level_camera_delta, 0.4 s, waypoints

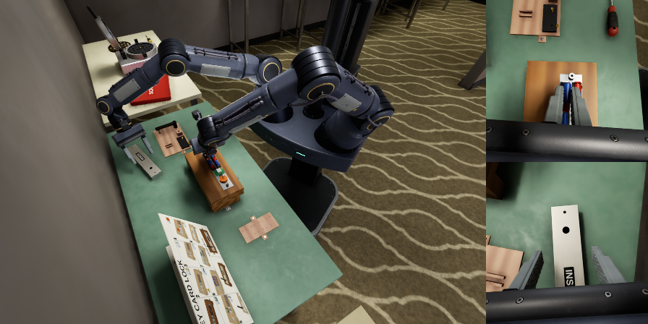R -416 724 654, 36 85 -38, -72 0 -70, 66. L -148 655 625, -23 85 48, 90 -1 43, 9. Base. Camera 783, -1 76 65, 100 1 0

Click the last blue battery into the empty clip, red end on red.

R501500500500501500500 L497517503500494500491 B500500500
